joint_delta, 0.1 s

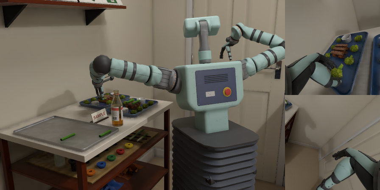R joints 98 124 -48 131 -99 94 -169, 355 -340 277, 0 0 -100, 100 0 0, 81, tips 13 -10 103, 18 89 104, 3 90 105. L joints 93 113 -98 108 108 -38 36, 482 461 69, 3 -20 -98, -99 -13 0, 29, tips 13 -18 105, 20 -59 106, 5 -59 106. Torso joints 194. Base. Camera -1177 796 508, 91 -33 -25, -35 -94 -2

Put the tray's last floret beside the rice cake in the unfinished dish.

L497499498500497505500486t500495499i500503500m500503499 B500500500
